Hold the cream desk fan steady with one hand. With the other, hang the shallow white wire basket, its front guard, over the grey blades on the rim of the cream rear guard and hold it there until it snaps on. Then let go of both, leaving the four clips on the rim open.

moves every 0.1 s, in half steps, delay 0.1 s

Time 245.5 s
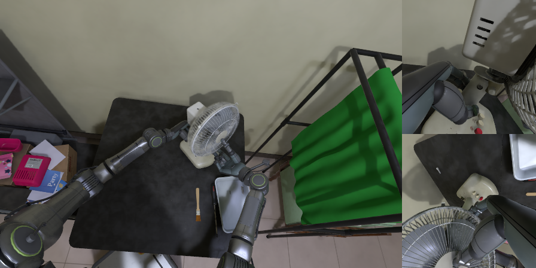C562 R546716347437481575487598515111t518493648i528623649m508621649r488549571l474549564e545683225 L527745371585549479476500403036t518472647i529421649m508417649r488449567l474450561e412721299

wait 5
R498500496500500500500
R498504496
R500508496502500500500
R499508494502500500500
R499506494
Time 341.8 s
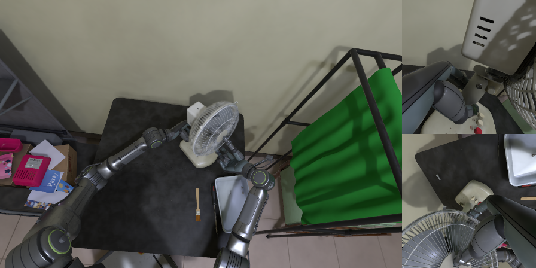C562 R550716349436492576495600507103t517494649i527613652m508618649r488549572l475548565e549711229 L527745371585549479476501403035t519471647i528420649m508416649r488449567l474450561e407747311

hold
R498496500500494500500
R500500500500490500500
R500504498502490502500
R500508496i501506498
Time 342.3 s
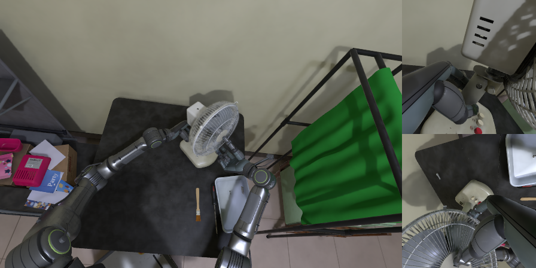C562 R550716349434491574494600506103t517495649i528613651m508618649r488549572l475548565e550709229 L527745371585549479476501403035t519471647i528420649m508416649r488449567l474450561e407747311

R497512494502498502500t501501500i501507497m500501500r500500501l500500501
R497514494502500502500t501498500m500503500r500500502l501498503
R497518494504500503500t501494499i500508498m500505500l501498504
R497518494504500503500t501494499i500509498r500500502
R495516493507500507500t501495499i500509497r500500502l500500502
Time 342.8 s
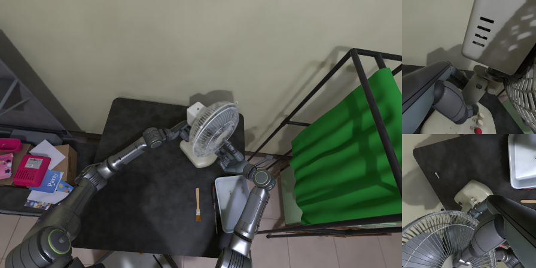C562 R550719348433489573492599508111t518491648i528618651m508621649r488549574l475546568e551709229 L527745371585549479476501403035t519471647i528420649m508416649r488449567l474450561e407748311

R497512492509500509500i500504499r500500502l500500502
R497508492511500509500t500499500i500502500r500500502
R497504494511500509500t500501500
R495502493509500507500r500499502
R493500493507500505500
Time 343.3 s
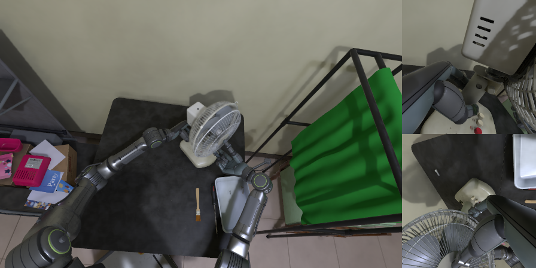C562 R549721348433480572487598514114t518488647i528622649m508622649r488549577l475546571e550712227 L527745371585549479476501403035t519471647i528420649m508416649r488449567l474450561e407748311

R491498491504500503500
R491496491504500503500
R491496491
hold
hold
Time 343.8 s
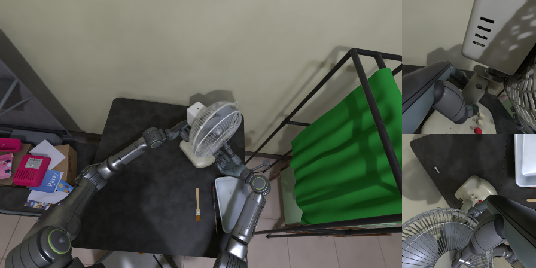C562 R548722347434477572484597517114t518488647i528622649m508622649r488548578l475546571e549715226 L527745371585549479476501403035t519471647i528420649m508416649r488449567l474450561e407748311

hold
hold
R502500498500498500500
R504502502
R504504502502498502500
R500506502
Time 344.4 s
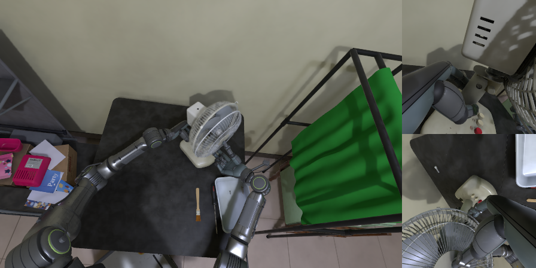C562 R548722347434476571484597517114t518489647i528622649m508622649r488548578l475546571e549714226 L527745371585549479476501403035t519471647i528420649m508416649r488449567l474450561e407748311

R496504500502498502500
R494502501502498502500
R494498501
R494496501504500503500
R494494499
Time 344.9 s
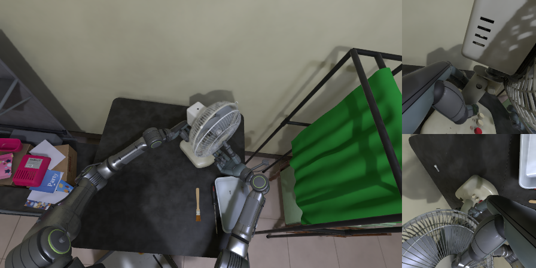C562 R548723348433474570482597519114t518488647i528622649m508622649r488548578l475546571e550712227 L527745371585549479476501403035t519471647i528420649m508416649r488449567l474450561e407748311

R494494499
R496494498
R498492498
R498490496498498498500
hold
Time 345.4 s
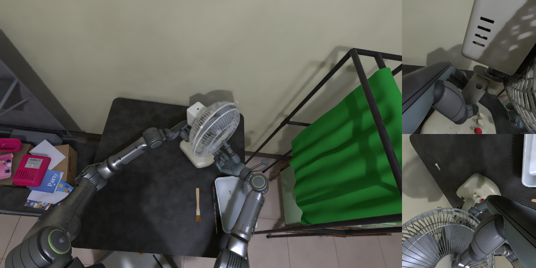C562 R547722349434472570481596520114t518488647i528622649m508622649r488548578l475546571e550712228 L527745371585549479476501403035t519471647i528420649m508416649r488449567l474450561e407748311

hold
hold
R497494494500502498500
R497490494498504498500
R497490494498502496500i501501500
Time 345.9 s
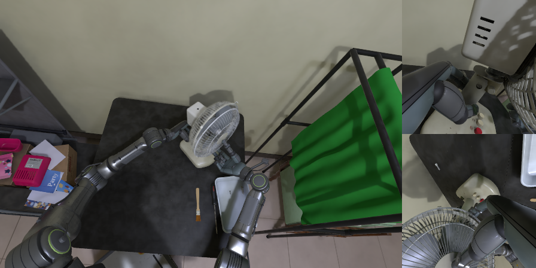C562 R547722349433474570482597519114t518488647i528622649m508622649r488548578l475546571e550711228 L527745371585549479476501403035t519471647i528420649m508416649r488449567l474450561e407748311

R497488494496502497500
R499488494495500495500
R500486496
R500486496496500497500
R500486496496500497500
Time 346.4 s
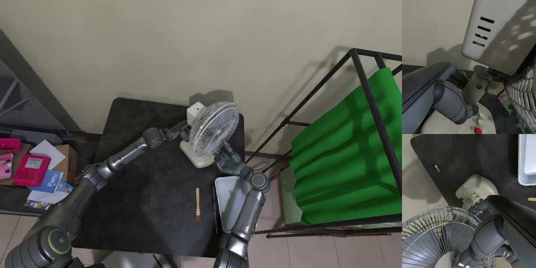C562 R547720349433478571485598516114t518488647i529624649m508623649r488548578l475546571e549712228 L527745371585549479476501403035t519471647i528420649m508416649r488449567l474450561e407748311

R500486496i499498500
R500486496498500496500i499498501
R500488498i499498501
R500488498
R498488498t499501500i500497501
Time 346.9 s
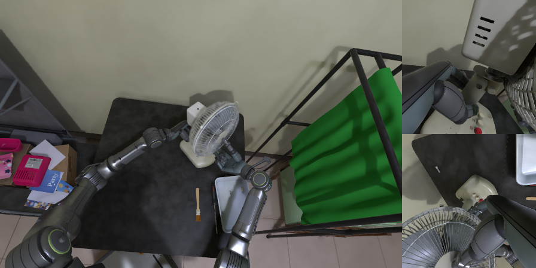C562 R548719349433481572487598514114t518488647i528624649m508623649r488548578l475546571e550711228 L527745371585549479476501403035t519471647i528420649m508416649r488449567l474450561e407748311

Ri500497501
R498490496
hold
Rt500502500
Rt501502500
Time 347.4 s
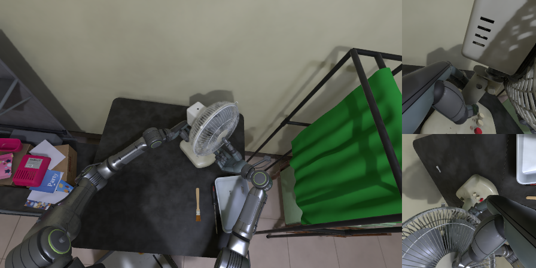C562 R547718349433481572487598514114t517489647i528622649m508623649r488548578l475546571e550710229 L527745371585549479476501403035t519471647i528420649m508416649r488449567l474450561e407748311

Rt501504500
Rt501504501
Rt501504501
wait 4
Ri501499500
hold
hold
hold
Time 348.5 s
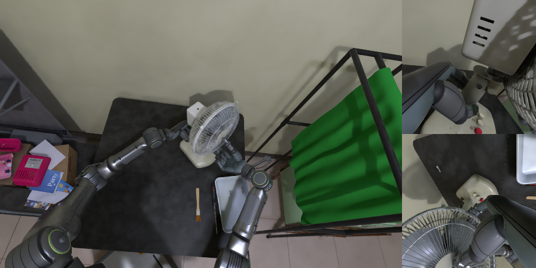C562 R548718349433481572487598514113t518491647i529621650m508623649r488548578l475546571e550710228 L527745371585549479476501403035t519471647i528420649m508416649r488449567l474450561e407748311

Ri500501500
hold
Ri500502499
hold
Ri499501499
Ri499502499
hold
Ri500503499
Ri500504499
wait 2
